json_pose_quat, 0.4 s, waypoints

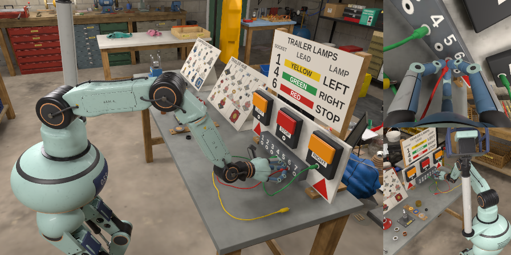R 768 22 869, 91 35 -23, 41 -80 43, 6, tips 0 -11 145, 7 4 144, -12 7 145. Base. Camera 430 -835 1545, -2 87 -50, 100 2 1
{"arm": {"position": [0.768, 0.022, 0.869], "rotation": [0.027, 0.719, 0.311, 0.620], "gripper": 0.006, "thumb": [0.000, -0.011, 0.145], "index": [0.007, 0.004, 0.144], "middle": [-0.012, 0.007, 0.145]}, "base": [0.000, 0.000, 0.000]}

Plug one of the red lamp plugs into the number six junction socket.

{"arm": {"position": [0.768, 0.022, 0.868], "rotation": [0.027, 0.718, 0.312, 0.621], "gripper": 0.015, "thumb": [0.000, 0.009, 0.132], "index": [-0.017, -0.010, 0.124], "middle": [0.015, -0.009, 0.124]}, "base": [0.000, 0.000, 0.001]}
